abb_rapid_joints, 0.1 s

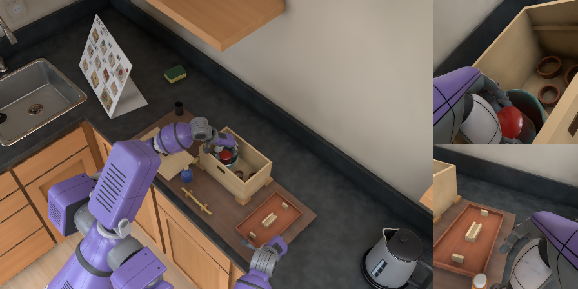R joints 117 95 -70 117 95 -64 35, 453 -353 140, 3 34 -94, 100 -8 0, 44, tips 15 17 124, 24 76 125, 6 77 125, -10 40 66. L joints 101 18 -46 76 49 -84 15, 663 60 84, 0 1 -100, -91 42 1, 45, tips 16 -16 124, 24 -75 125, 6 -76 125, -10 -43 55. Torso joints 382. Base. Camera -142 -720 1596, 43 44 -79, 72 -69 1
T_ROB_R: MoveAbsJ [117.2,94.8,-70.2,116.9,95.3,-64.0,34.9], vmax, fine, tool0;
T_ROB_R: g_MoveTo 44.1;
T_ROB_R: Set_thumb [15.0,17.3,124.2];
T_ROB_R: Set_index [23.9,75.9,125.0];
T_ROB_R: Set_middle [6.3,76.9,125.5];
T_ROB_R: Set_ring [-10.0,40.4,65.8];
T_ROB_L: MoveAbsJ [100.9,18.3,-45.7,76.1,48.8,-84.5,14.9], vmax, fine, tool0;
T_ROB_L: g_MoveTo 44.7;
T_ROB_L: Set_thumb [16.1,-16.2,124.5];
T_ROB_L: Set_index [24.2,-75.4,125.2];
T_ROB_L: Set_middle [5.6,-76.3,124.9];
T_ROB_L: Set_ring [-10.3,-43.2,55.4];
Set_torso [382.2];
Set_base [0.0,0.0,0.0];

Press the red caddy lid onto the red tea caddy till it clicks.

T_ROB_R: g_MoveTo 43.9;
T_ROB_R: Set_thumb [15.0,17.5,124.1];
T_ROB_R: Set_index [23.8,75.3,125.1];
T_ROB_R: Set_middle [6.3,77.0,125.5];
T_ROB_R: Set_ring [-9.9,40.4,65.9];
T_ROB_L: MoveAbsJ [102.1,17.9,-45.3,75.4,49.3,-85.6,14.6], vmax, fine, tool0;
T_ROB_L: g_MoveTo 29.5;
T_ROB_L: Set_thumb [18.2,-49.3,115.4];
T_ROB_L: Set_index [22.6,-60.1,122.1];
T_ROB_L: Set_middle [5.5,-60.8,120.9];
T_ROB_L: Set_ring [-10.3,-43.3,55.4];
Set_base [-0.1,0.1,0.0];
